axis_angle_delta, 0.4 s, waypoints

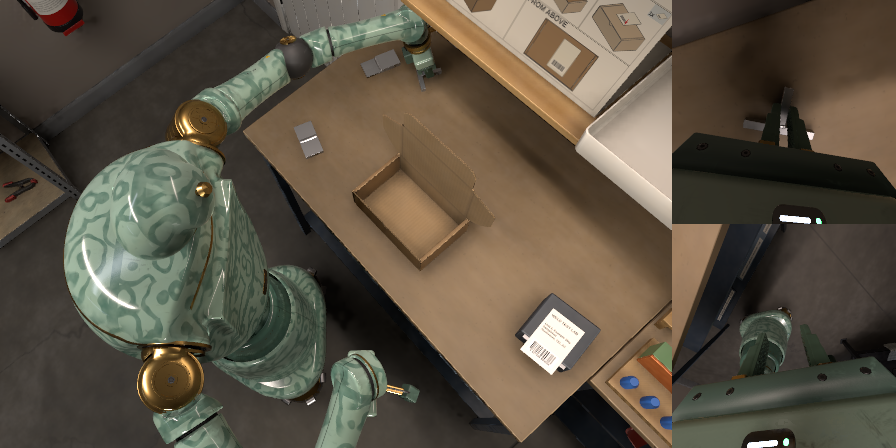R 388 -243 150, -2 0 -100, 0 -100 0, 45. L 572 577 19, 24 4 -97, 16 -99 0, 11. Base. Camera 457 -303 1225, -11 35 -93, 99 -1 -12

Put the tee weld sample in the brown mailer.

right position: 0.0 0.0 0.0
left position: -0.8 -0.6 4.1; rotation: -0.06 0.38 0.92 0.8; gripper: 0.0
base: 0.0 0.0 0.0
